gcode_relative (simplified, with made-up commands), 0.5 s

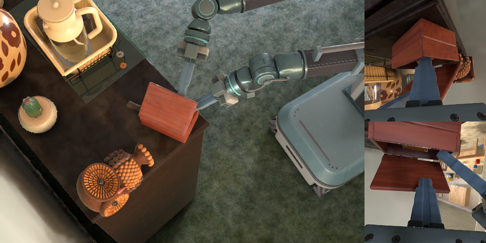R 854 -166 130, 68 63 -37, -68 74 0, 0. L 842 -133 75, 77 -21 -60, 26 96 0, 0. Camera 1125 283 1323, -18 -30 -94, -86 52 0

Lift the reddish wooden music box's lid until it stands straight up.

T1 G91 G1 X51.2 Y30.8 Z27.8 A4.6 B-5.0 C-0.1 S0.2
T2 G91 G1 X0.0 Y0.1 Z0.0 A0.0 B0.0 C0.0 S0.1
